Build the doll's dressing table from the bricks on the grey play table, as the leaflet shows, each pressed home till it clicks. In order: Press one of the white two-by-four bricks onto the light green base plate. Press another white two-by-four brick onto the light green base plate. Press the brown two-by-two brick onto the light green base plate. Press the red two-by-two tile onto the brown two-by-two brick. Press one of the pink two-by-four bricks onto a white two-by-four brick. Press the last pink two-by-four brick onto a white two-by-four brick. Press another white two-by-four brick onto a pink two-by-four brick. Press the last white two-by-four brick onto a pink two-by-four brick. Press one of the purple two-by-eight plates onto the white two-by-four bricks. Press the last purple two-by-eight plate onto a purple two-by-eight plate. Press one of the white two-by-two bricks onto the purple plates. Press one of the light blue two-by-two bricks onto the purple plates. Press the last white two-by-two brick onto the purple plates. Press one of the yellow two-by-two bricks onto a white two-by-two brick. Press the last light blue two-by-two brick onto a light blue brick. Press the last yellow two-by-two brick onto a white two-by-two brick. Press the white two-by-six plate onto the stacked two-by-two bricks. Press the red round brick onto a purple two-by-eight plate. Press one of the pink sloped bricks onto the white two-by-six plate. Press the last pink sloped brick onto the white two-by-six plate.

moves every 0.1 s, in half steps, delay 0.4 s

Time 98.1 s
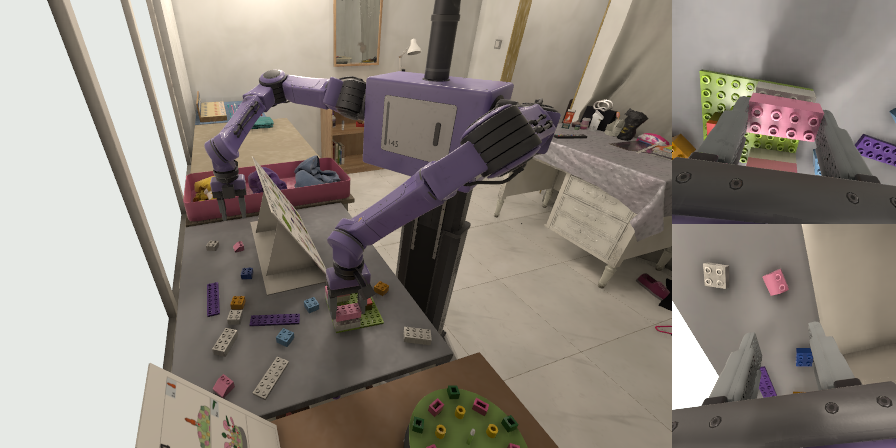C532 R423635473500600500597500524047e451551547 L509658396500600500403500476062e566544377

L499516502
L500512500
L500512500
L500512500
L500514500
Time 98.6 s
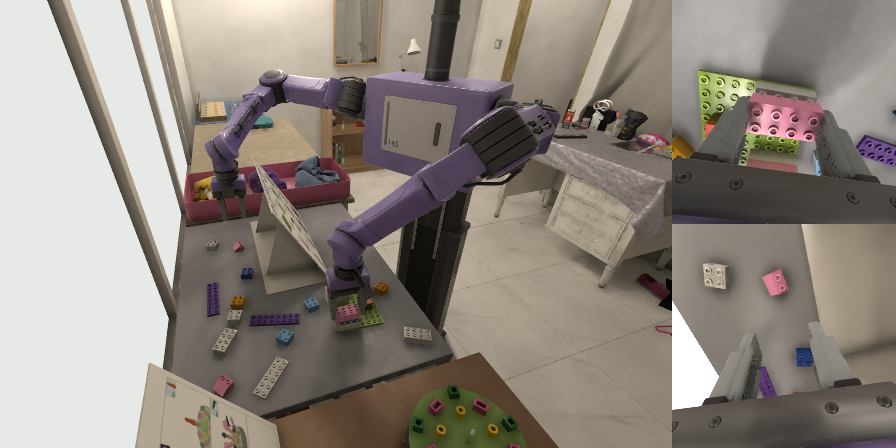C532 R423635473500600500597500524047e451551547 L509659396500600500403500476062e565545377

L501514498
L501514498
L501518498
L501524498
L501526498
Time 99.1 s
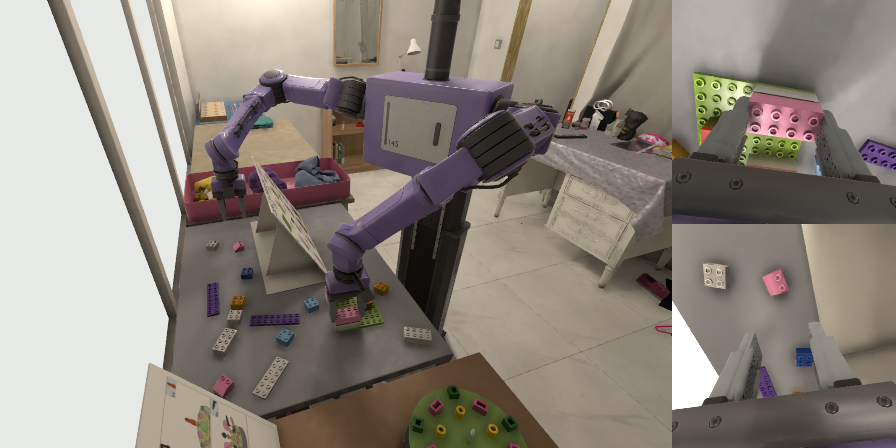C532 R423635473500600500597500524047e451551547 L509661397500600500403500476062e564546378

L501526498
L501520498
L501512498e503510497
L501504498
L501502498
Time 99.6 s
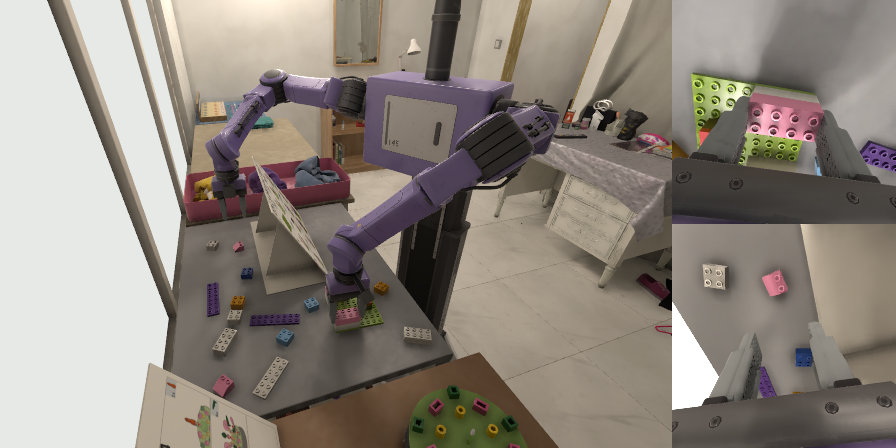C532 R423635474500600500597500524047e451551547 L509662397500600500403500476062e564547378

hold
hold
hold
L500502500500500500510
hold
hold
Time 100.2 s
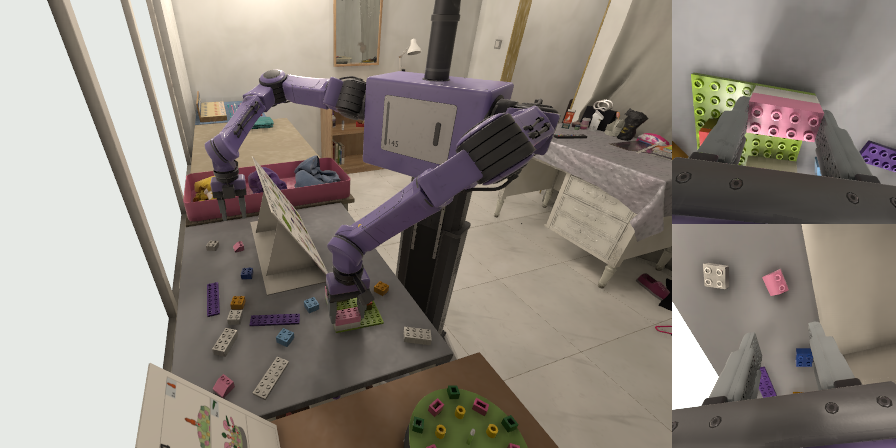C532 R423635473500600500597500524047e451551547 L509662396500600499403499476062e564547378

hold
L502488501
L502466501
L510452498500494500500
L522452495500482500500
L547462489500464500500
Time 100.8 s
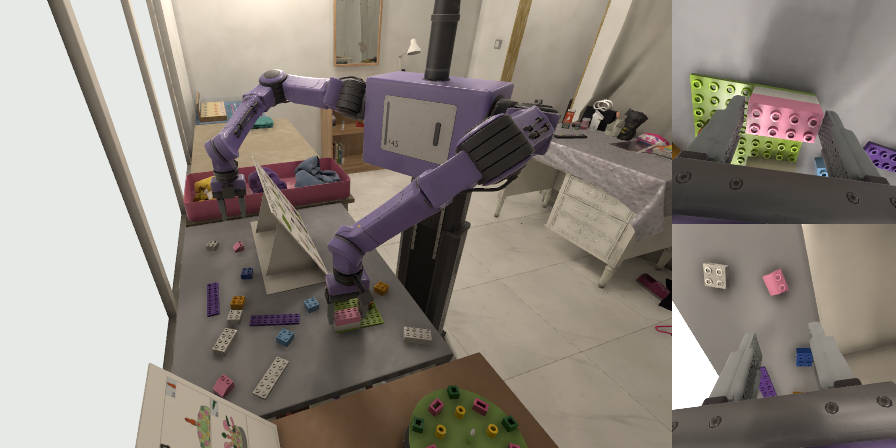C532 R423635473500600500597500524047e451551547 L509663396500600499403499476072e564547378

L575476484500442500500e543446486
L600488478501422498479
L615496475501406498500
L622502473501398498500
L625504473500394500500e537444502
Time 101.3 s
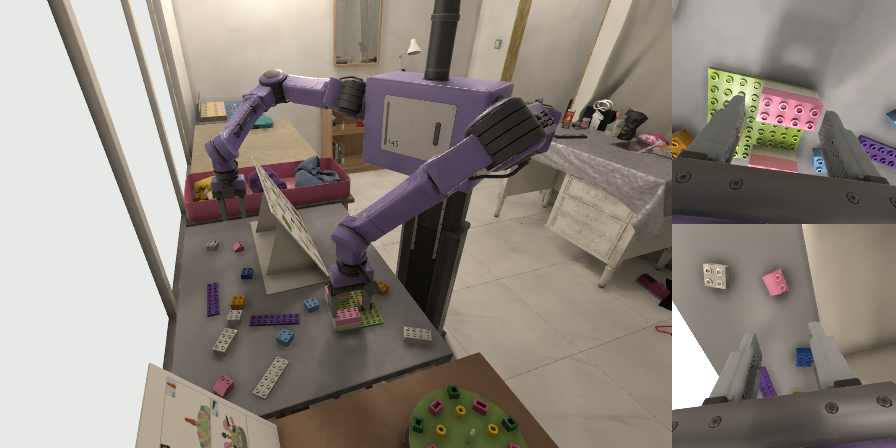C532 R423635473500600500597500524047e451551547 L512655396499600499405499469072e567540377

L624508474500398500500
L619512478501406498500
L598518481501426498500
L568528486501450498500
L539528493500472500500e494510498
